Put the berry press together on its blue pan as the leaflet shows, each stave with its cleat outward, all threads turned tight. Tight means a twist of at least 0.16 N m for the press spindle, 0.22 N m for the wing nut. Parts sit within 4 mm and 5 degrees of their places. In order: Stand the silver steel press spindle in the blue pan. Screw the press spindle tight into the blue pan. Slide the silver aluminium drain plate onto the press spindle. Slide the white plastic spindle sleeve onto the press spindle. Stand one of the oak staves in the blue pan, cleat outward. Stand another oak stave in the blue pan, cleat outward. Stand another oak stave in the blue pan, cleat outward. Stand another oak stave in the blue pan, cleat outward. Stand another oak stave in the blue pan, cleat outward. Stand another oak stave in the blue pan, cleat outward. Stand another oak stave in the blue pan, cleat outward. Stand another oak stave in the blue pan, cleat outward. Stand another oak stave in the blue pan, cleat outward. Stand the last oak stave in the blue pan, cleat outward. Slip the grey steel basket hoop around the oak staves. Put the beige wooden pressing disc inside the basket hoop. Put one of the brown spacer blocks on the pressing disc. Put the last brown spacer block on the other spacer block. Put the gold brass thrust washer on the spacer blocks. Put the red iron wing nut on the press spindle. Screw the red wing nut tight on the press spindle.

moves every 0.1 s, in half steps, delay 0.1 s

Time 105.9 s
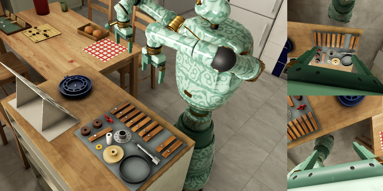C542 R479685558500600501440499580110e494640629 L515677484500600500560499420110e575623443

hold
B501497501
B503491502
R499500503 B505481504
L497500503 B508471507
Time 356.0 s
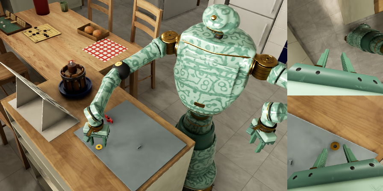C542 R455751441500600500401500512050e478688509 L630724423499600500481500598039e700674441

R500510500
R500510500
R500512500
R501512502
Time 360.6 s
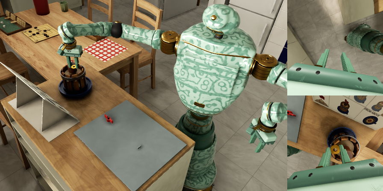C542 R410706541500600500401500511029e468668581 L630724423499600500481500598039e700674441

R491490524
hold
hold
hold
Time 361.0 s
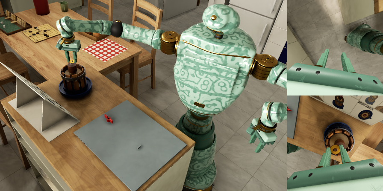C542 R407704548499600501401499512029e468668582 L630724423499600500481500598039e700674441

R491504515
R482506528
R482508528
R488508518
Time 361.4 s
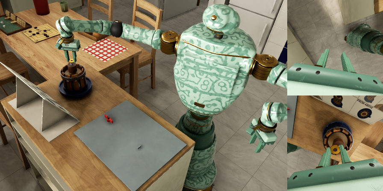C542 R405705550500600501401500512029e468668582 L630724423499600500481500598039e700674441

R496508511
R500508504
R501510502
R500508500
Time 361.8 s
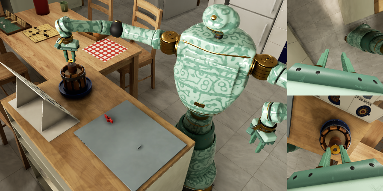C542 R404707553499600501401499512029e468668582 L630724423499600500481500598039e700674441

R500508500
R500506500
hold
R501500502
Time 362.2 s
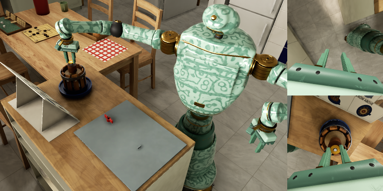C542 R403708553499600501401499512029e468668582 L630724423499600500481500598039e700674441

hold
hold
R501508502
R501516502
R500518500
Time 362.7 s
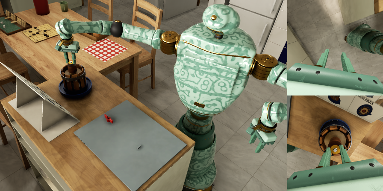C542 R403710553499600501401499512029e468668583 L630724423499600500481500598039e700674441

R500512500
R501508502
R501502502498502501500
hold
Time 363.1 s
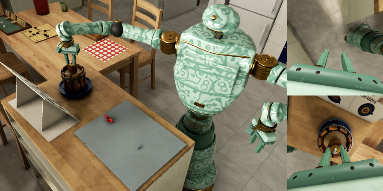C542 R403712553499600501401499512029e469668583 L630724423499600500481500598039e700674441

hold
R500500500499500498515
hold
hold
